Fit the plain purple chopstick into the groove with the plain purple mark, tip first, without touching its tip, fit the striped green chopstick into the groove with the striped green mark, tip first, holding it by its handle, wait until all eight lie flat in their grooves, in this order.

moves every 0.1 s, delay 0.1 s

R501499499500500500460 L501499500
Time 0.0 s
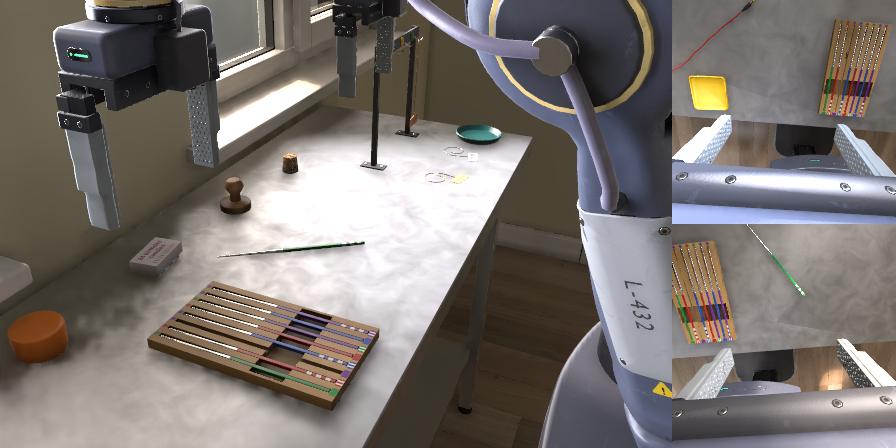C529 R515555453500600500543500590110e591504437 L470550363500600500543500590110e531505314

R500502496500500500460
R497508491499500501460
R494515483498500501460
R491521476497500501460
R488527470497500502460 L501500499
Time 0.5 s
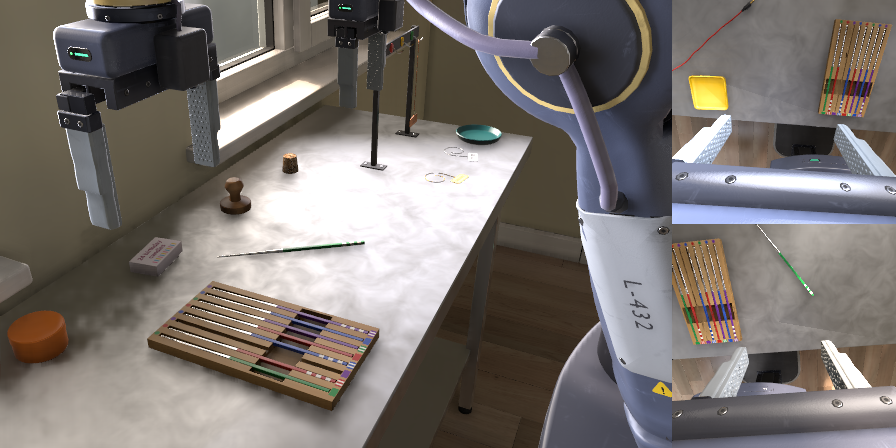C529 R513560448499600498543502590070e591504436 L470550363500600500543500590110e531505314

R486531466497500502460
R486534465497500502460
R486535464497500502460
R486535465496500502470
R486536465496500502500
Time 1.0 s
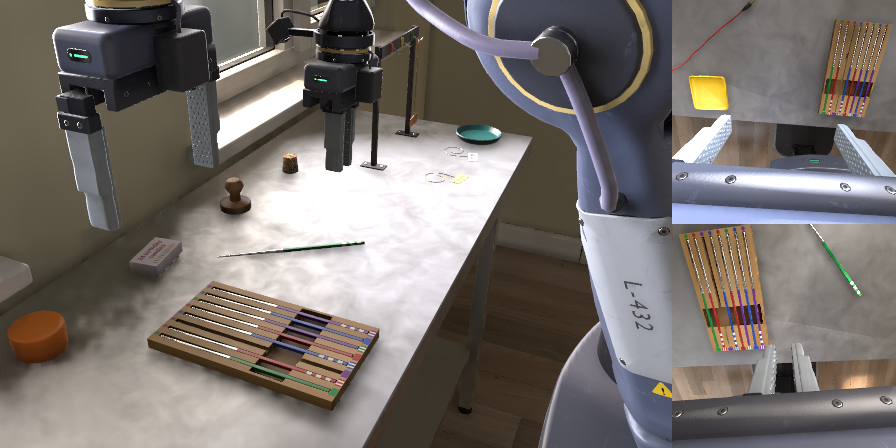C529 R505578430496600493543508590008e585505434 L470551363500600500543500590110e531505314

R487537467497500502500
R488539468497500502500
R488540469497500502500
R489540472496500502508
R491541476496499502500
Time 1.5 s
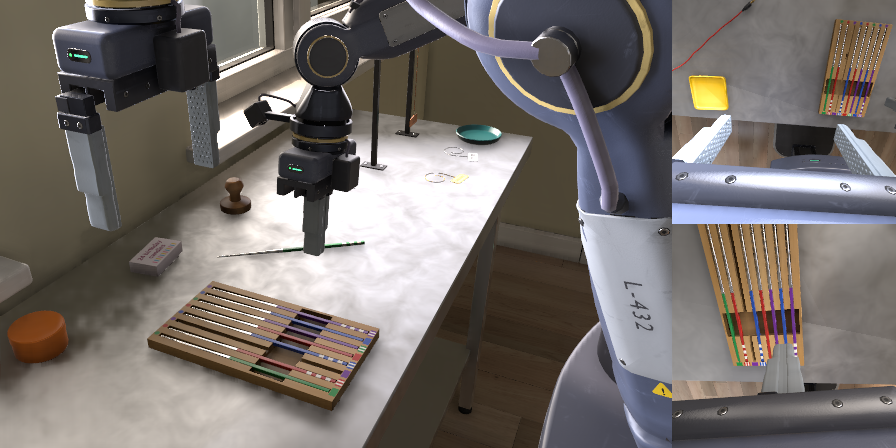C529 R497598413494599487543515589000e574508431 L470551363500600500543500590110e531505314

R494541482497500502500
R496534489497500502500
R499525496497500502500
R501517500497500502500
R502510502498500501500
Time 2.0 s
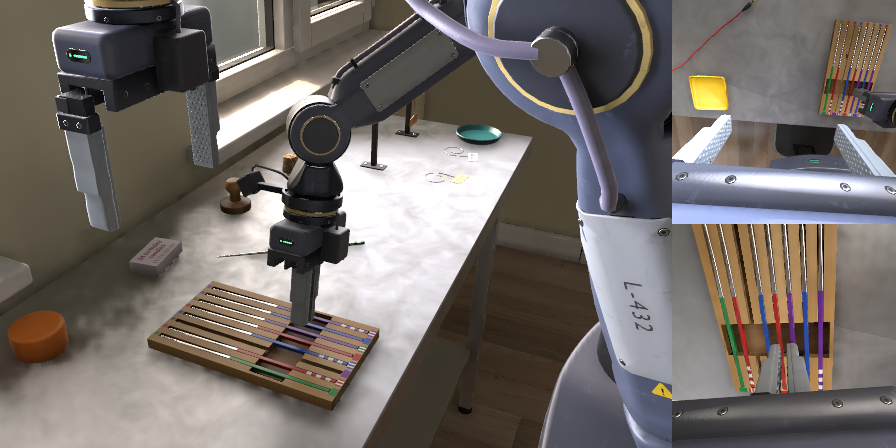C529 R495616407491598481542521588006e564514431 L470551363500600500543500590110e531505314

R502505502
hold
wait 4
R502498500
hold
hold
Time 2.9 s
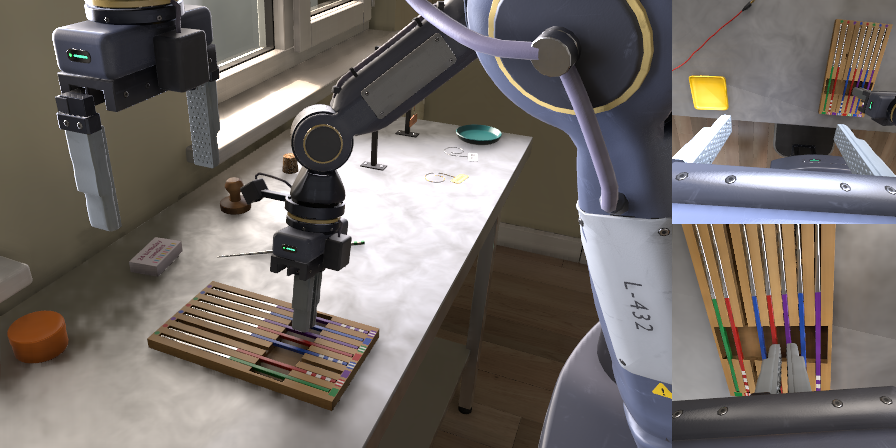C529 R495618407490597480542522588006e563515432 L470551363500600500543500590110e531505314

hold
R500501500
R499502501
R499503502
R500503502
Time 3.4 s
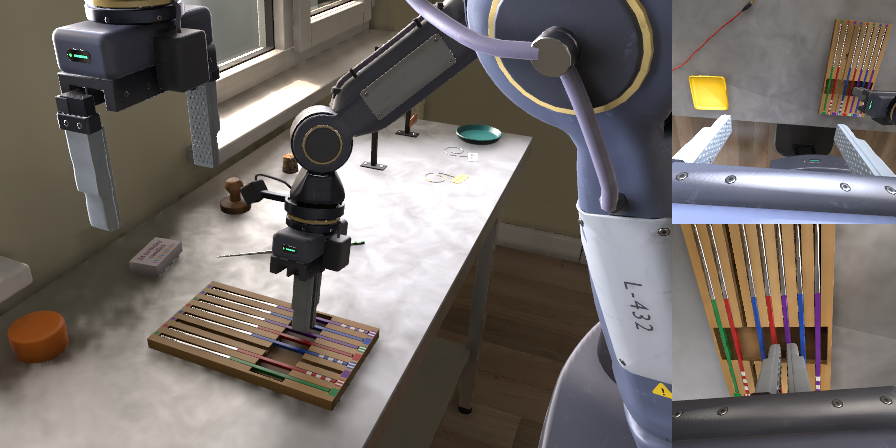C529 R495619408491597480542522588006e563515432 L470551363500600500543500590110e531505314

R501502501
R502502501
R502502501
R502501501
R501501501
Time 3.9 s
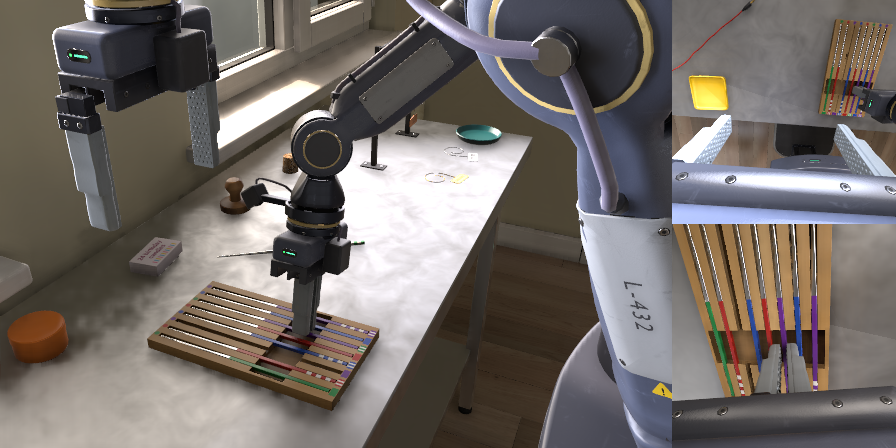C529 R495620408490597480542522588006e562516433 L470551363500600500543500590110e531505314

hold
R501501499
L501499500
R500501499
hold
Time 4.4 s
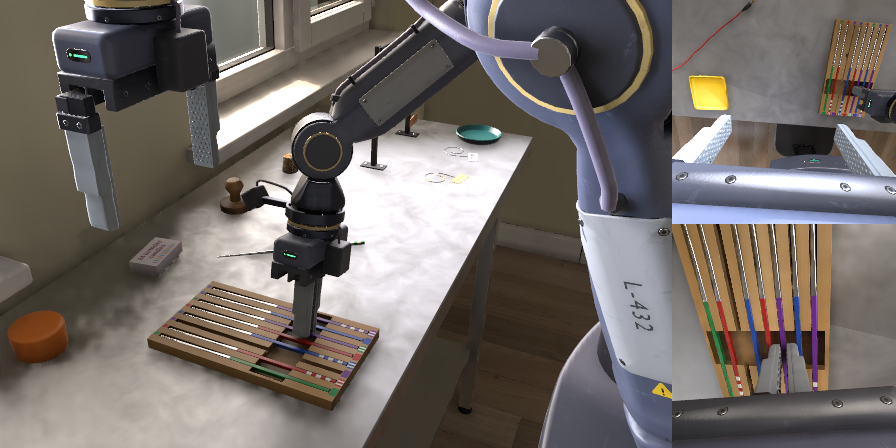C529 R495621408490597480542522588006e562516433 L470550363500600500543500590110e531505314

R501500500
R502500501502500499500
R502500501507500497500
R501500501512500495500
R501500500513500494500
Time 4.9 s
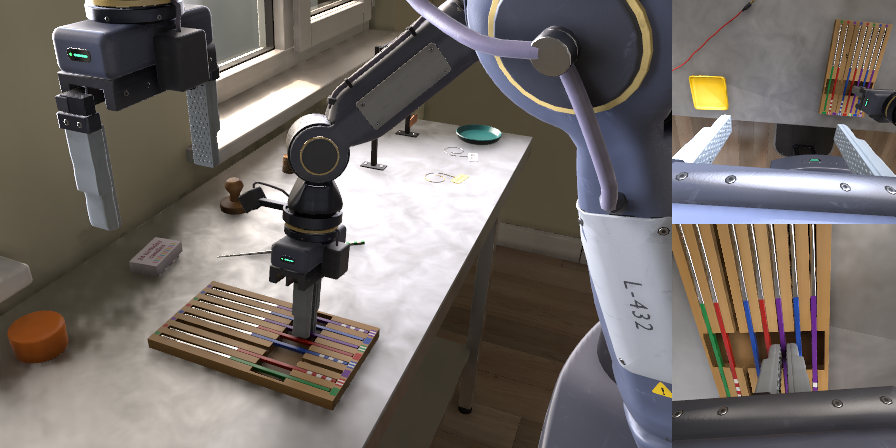C529 R495621408494599486543515589006e561516430 L470550363500600500543500590110e531505314

R501500499511500495500
R500500499507500497500
R500499500
hold
hold
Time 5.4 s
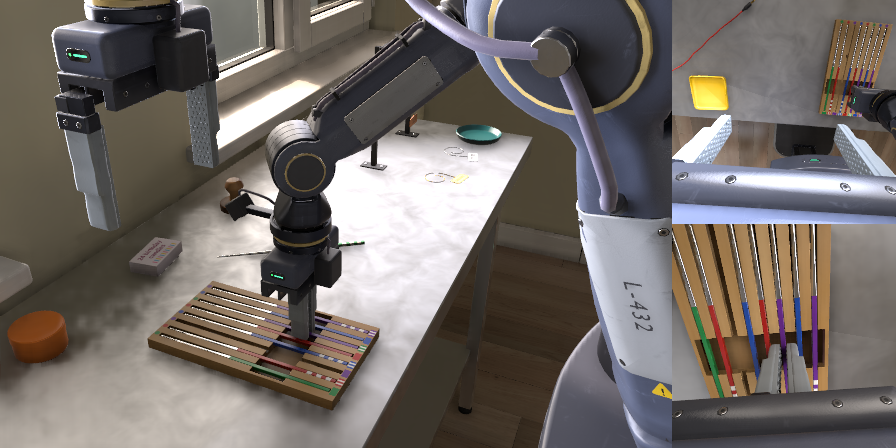C529 R495622408500600500543500590006e557517421 L470550363500600500544500590110e531505314

hold
R502499500500500500494
hold
R501500500
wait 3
R501497500
R501494500
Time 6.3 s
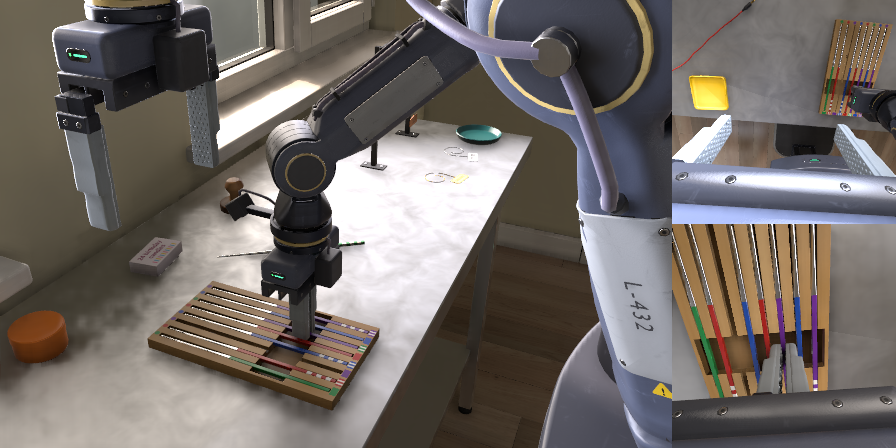C529 R495622408500600500543500590004e557517421 L470550362500600500543500590110e531505314

R501489500
R501484500
R501485500
R501491500
hold
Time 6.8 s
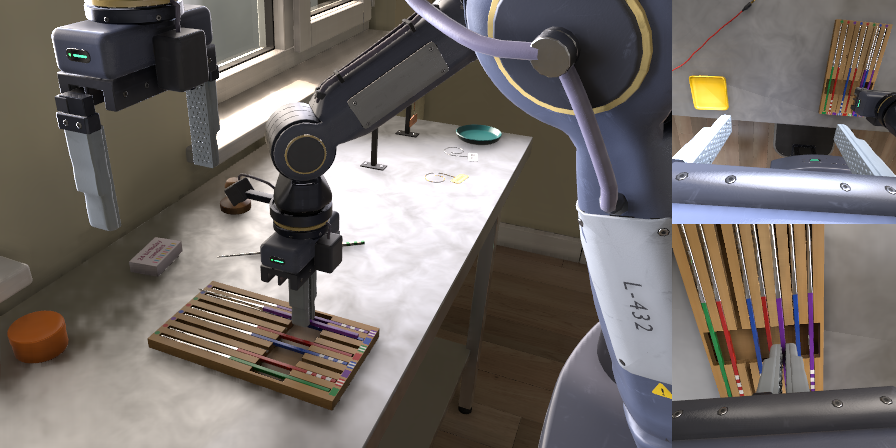C529 R495616408500600500543500590004e560515422 L470550362500600500543500590110e531505314

hold
R498497495
R495494489
R492495481499500498500
R491499477499500497500
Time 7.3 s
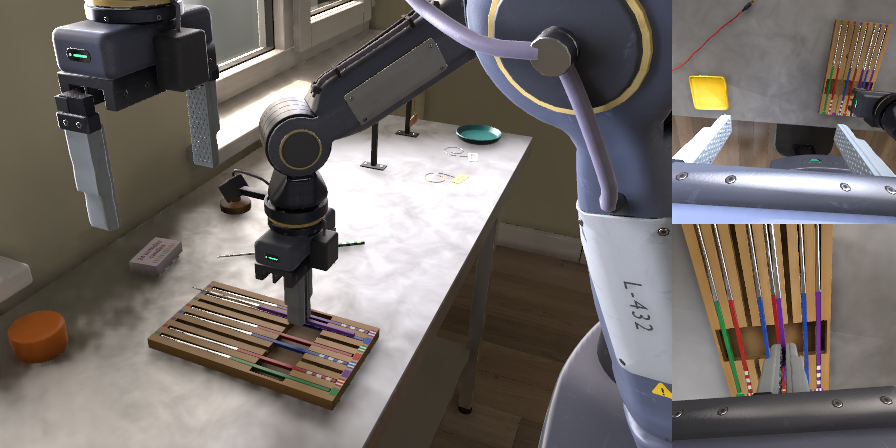C529 R493614405500600500543500590004e559515420 L470550363500600500543500590110e531505314

R492503481498500497500
R495504486498500497500
R498504493
R499503496499500499500
R500501499
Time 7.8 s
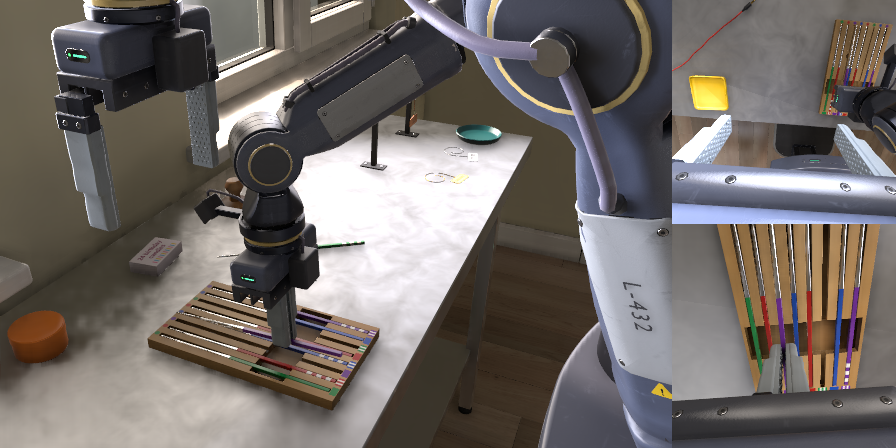C529 R490616398506600497543500590004e553519417 L470550362500600500544500590110e531505314

hold
hold
hold
R501503501
R501507501
R502508501
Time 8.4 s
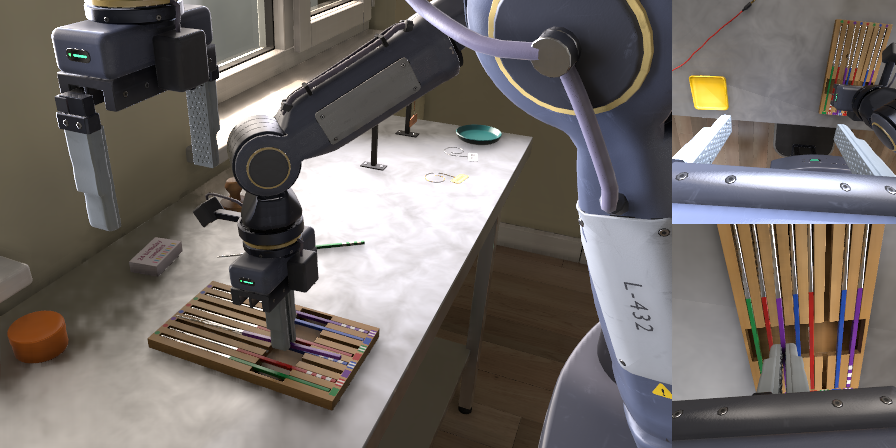C529 R490617398506600497543501590004e553520417 L470550362500600500543500590110e531505314

R502506500501499501500
hold
hold
hold
R501502500501501502500
R501504500501501503500
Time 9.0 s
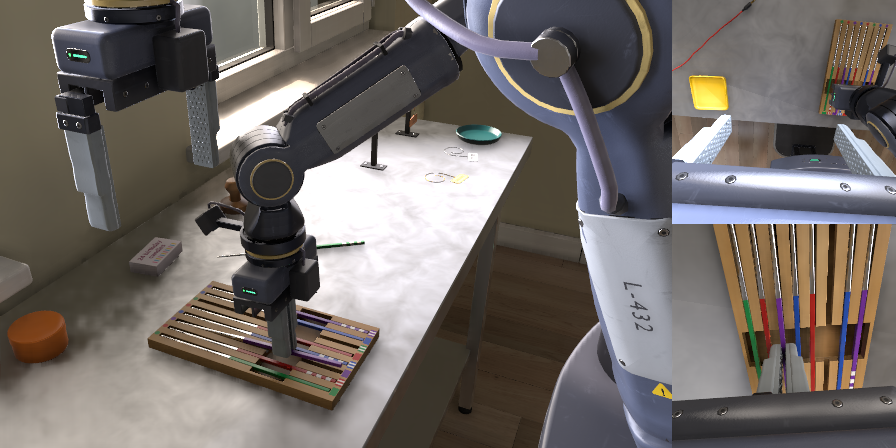C529 R490619398505600497542500591004e552520416 L470550362500600500543500590110e531505314

R501504500502500504500
R501504501
R501502500501500502500
hold
hold
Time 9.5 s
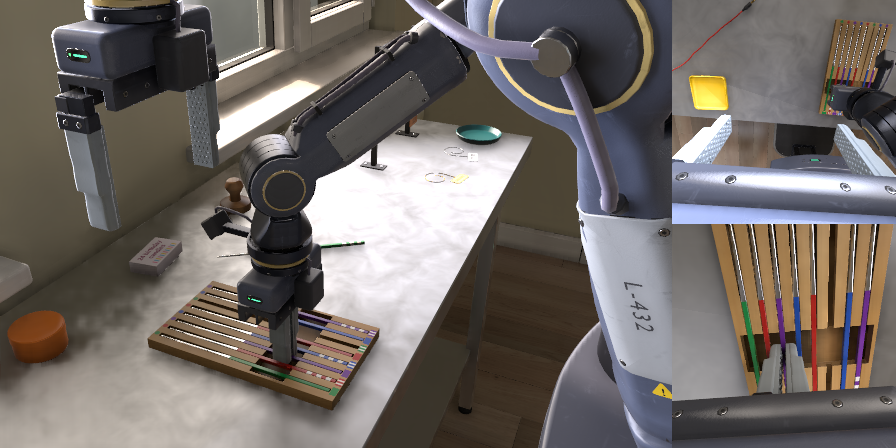C529 R490622398500600500543500590004e553519415 L470550362500600500543500590110e531505314

R501500500500500500510
R501500500500500501504
hold
hold
R501500500500500500500
hold
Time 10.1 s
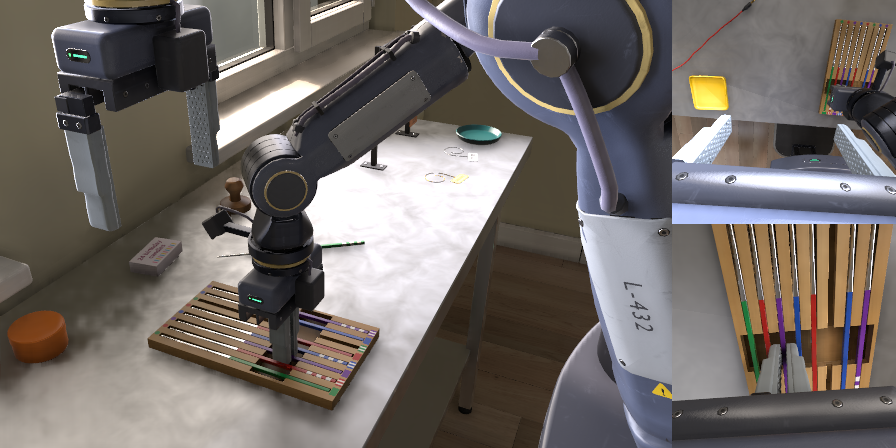C529 R490622398500600500543500590005e553519415 L470550362500600500543500590110e531505314

hold
R501495500
R501491501
R501486504
R502484510500498500519
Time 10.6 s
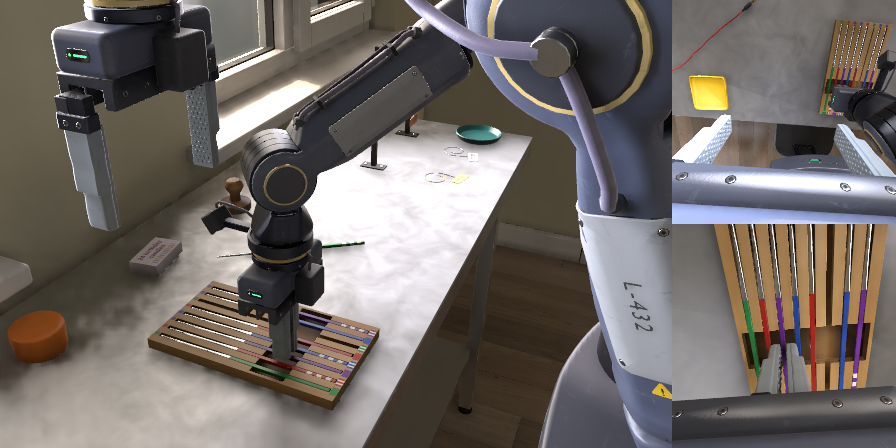C529 R490619398500600500543500590005e554519415 L470550362500600500543500590110e531505314

R504482522500494500500
R505482534500491500500
R507485545500489500500
R508489550500489500500
R509491555500489500500
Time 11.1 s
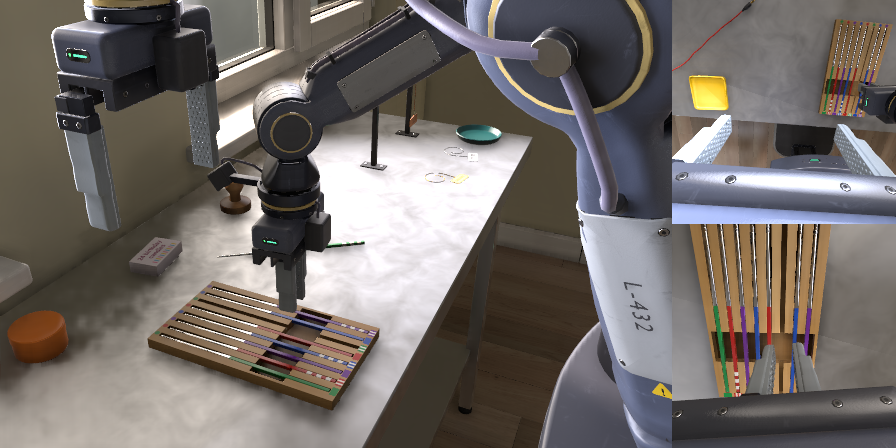C529 R492611414500600500530500595024e559515423 L470550362500600500543500590110e531505314

R508494555500488500500
R508497556500488500500
R508500555501489500500
R508502555501489500500
R508506553500489500500
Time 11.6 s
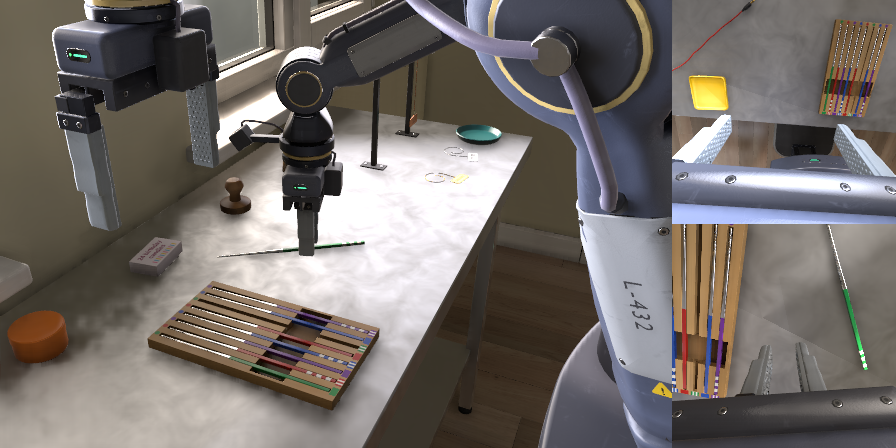C529 R496610443500600500510500600024e566515438 L470550363500600500543500590110e531505314

R507510550500489500500
R506514543501489500500
R505516530501488500500
R504516519500489500500
R502512509500492500500
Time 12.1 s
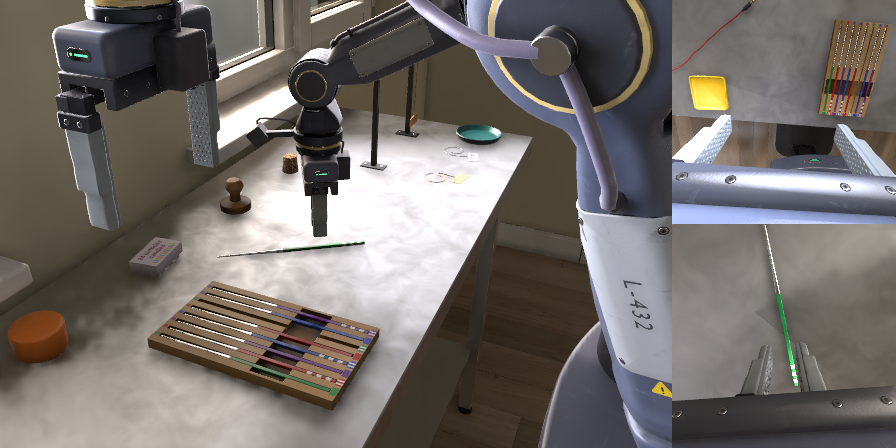C529 R499616464500600500489500599024e567520448 L470550363500600500543500590110e531505314

R501508503
R500503500501498501500
hold
R501499499500500500500
R501499499
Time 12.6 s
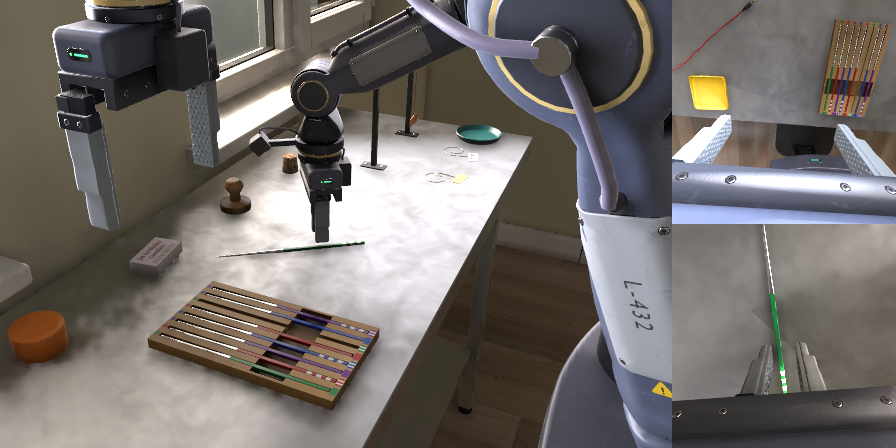C529 R499619466500600500483500599024e566522450 L470550363500600500543500590110e531505314

hold
R501500499
R500505497500499500500
R499510494500498500500
R499511495500498500500
R500508498
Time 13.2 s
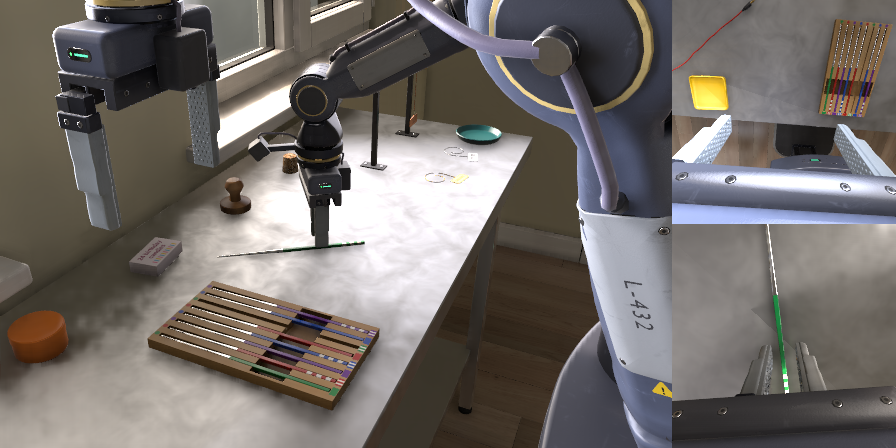C529 R499622465500600500482500598024e565523450 L470550363500600500543500590110e531505314

R501504500
hold
hold
hold
R501499499500500500476
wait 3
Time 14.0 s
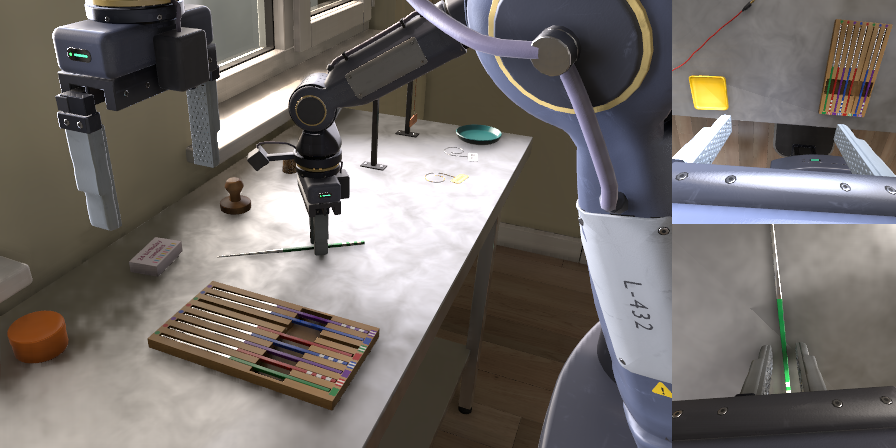C529 R499624464500600500481500598024e564524451 L470550363500600500543500590110e531505314

hold
hold
hold
hold
R501497500
R501491500
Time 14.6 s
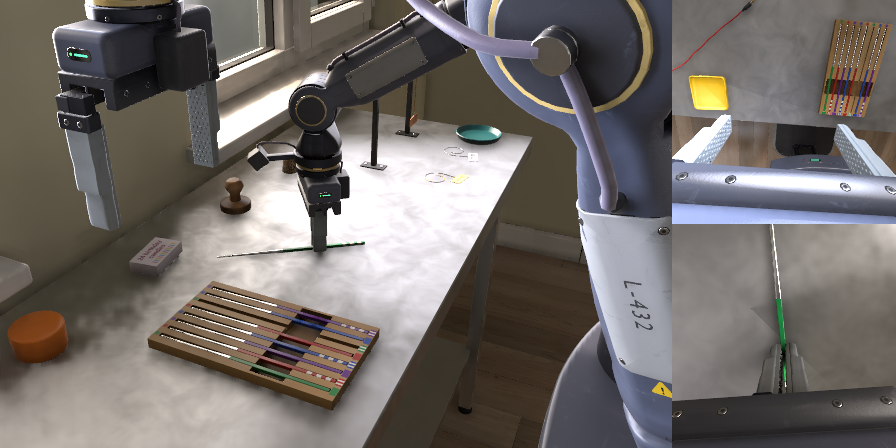C529 R499624464500600500481500598004e564524451 L470550363500600500543500590110e531505314

R501483500
R501476499
R500479499
R500489499
hold
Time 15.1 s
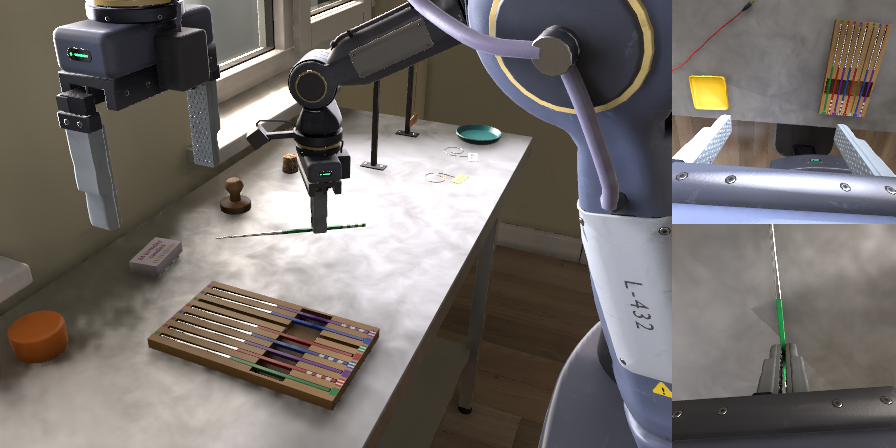C529 R499615464500600500481500598004e567521449 L470550363500600500543500590110e531505314

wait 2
R501499500
R501498499
R500492494
R500487487500502500500
R499485474500507500500
R499487463500511499500
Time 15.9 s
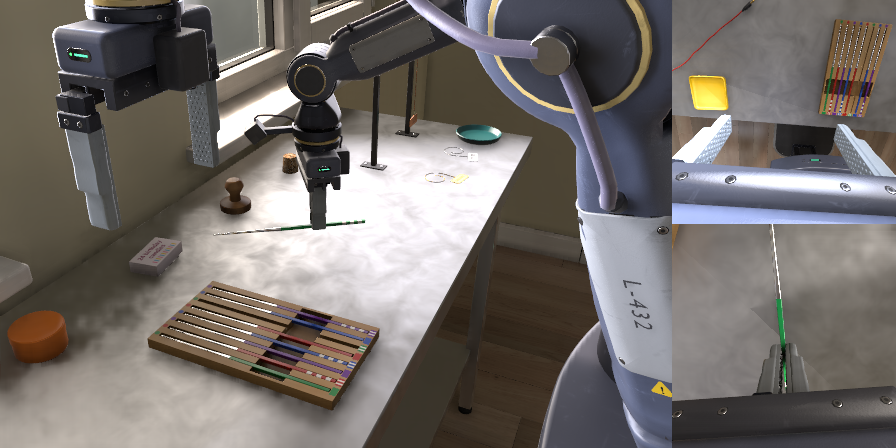C529 R499613462500600500482500598004e568520448 L470550363500600500543500590110e531505314

R498490454500513498500
R498494451500513498500
R497497448500514499500
R498500449500514499500
R498503449500513499500
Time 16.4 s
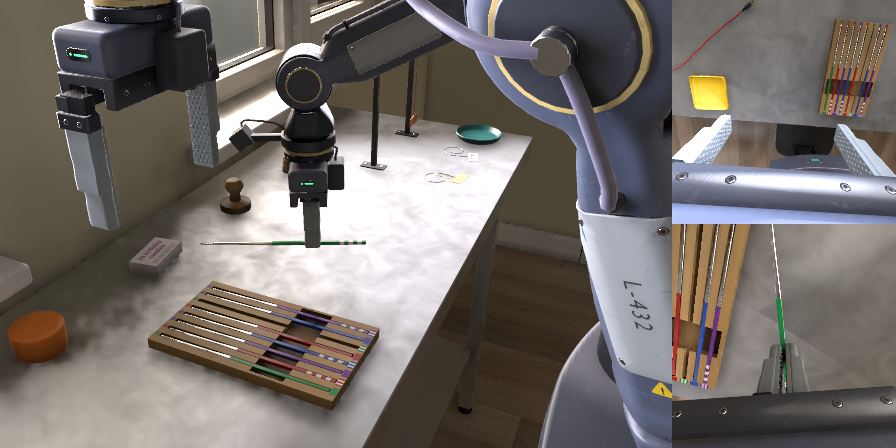C529 R497609438503600500505500600004e566515437 L470550363500600500543500590110e531505314

R498506449499513498500
R498508453499514499500
R498510460499514499500
R499512470499514499500
R499512482499512499500
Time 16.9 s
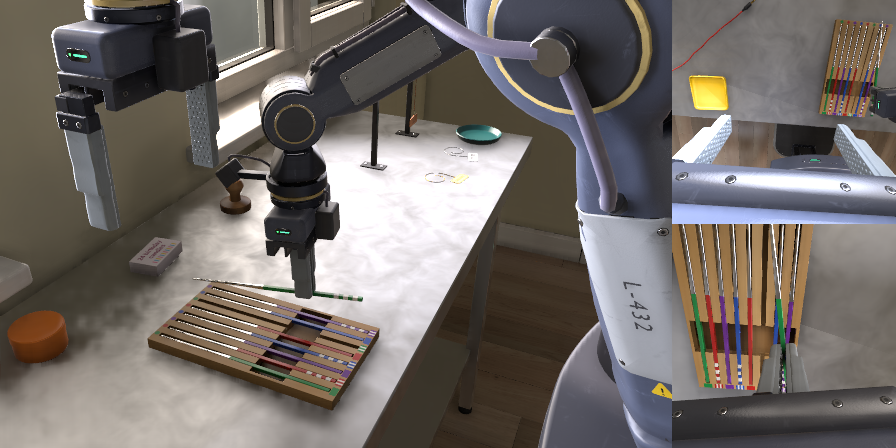C529 R495612414505600498529500596004e560515426 L470550362500600500543500590110e531505314

R501509491500509499500
R501505496500505500500
R501502499
hold
R501500501500500500500
